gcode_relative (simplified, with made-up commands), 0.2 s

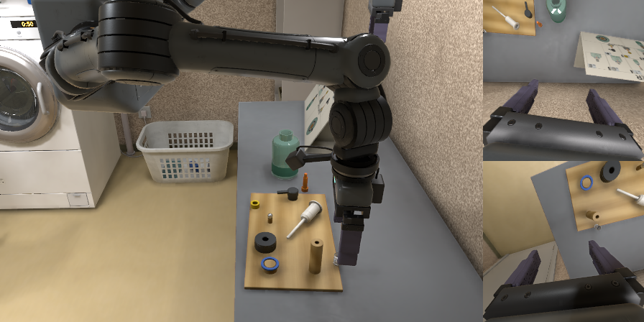R 549 -401 987, 0 0 -100, -5 100 0, 94. L 625 142 1161, 0 0 -100, 0 100 0, 94. Base. Camera 486 -965 1454, -16 85 -51, 98 17 -2

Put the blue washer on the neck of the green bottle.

M100 (base) -0.4 -0.4 0.0
